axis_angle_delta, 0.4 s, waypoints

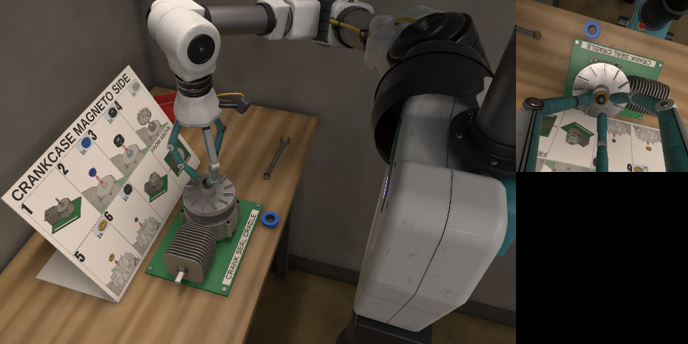R 384 -213 177, -1 1 -100, 23 97 1, 26, tips 0 -19 200, 16 10 200, -17 10 199. Base. Camera 81 346 815, 23 -67 -71, -94 -33 0

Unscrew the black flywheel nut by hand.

position: 0.0 -0.1 -1.2; rotation: 0.00 -0.13 -0.99 0.7; gripper: 2.7; thumb: 0.0 -0.1 0.0; index: 0.0 0.0 0.0; middle: 0.0 0.0 0.0
base: 0.1 0.0 0.0
